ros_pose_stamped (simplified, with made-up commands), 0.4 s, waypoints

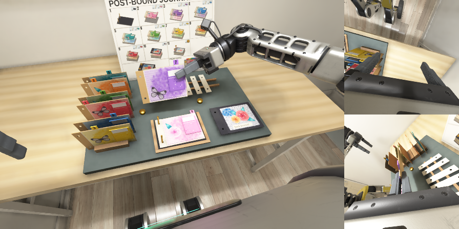R 469 -140 940, -8 93 -36, 86 -12 -49, 4. L 280 270 1000, 0 0 -100, 0 100 0, 110. Base. Head -15 54. Camera 110 -19 1252, 56 -15 -81, -26 -96 0
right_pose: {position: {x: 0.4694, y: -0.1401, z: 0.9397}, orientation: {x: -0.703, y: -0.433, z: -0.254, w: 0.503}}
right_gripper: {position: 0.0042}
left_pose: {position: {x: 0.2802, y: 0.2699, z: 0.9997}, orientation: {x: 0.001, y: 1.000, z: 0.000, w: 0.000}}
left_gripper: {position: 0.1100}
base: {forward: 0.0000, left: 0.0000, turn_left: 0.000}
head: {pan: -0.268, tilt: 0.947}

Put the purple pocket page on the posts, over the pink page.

right_pose: {position: {x: 0.4093, y: -0.1580, z: 0.9259}, orientation: {x: -0.769, y: -0.241, z: -0.039, w: 0.591}}
right_gripper: {position: 0.0000}
left_pose: {position: {x: 0.2802, y: 0.2698, z: 0.9998}, orientation: {x: 0.001, y: 1.000, z: 0.000, w: 0.000}}
head: {pan: -0.265, tilt: 0.947}
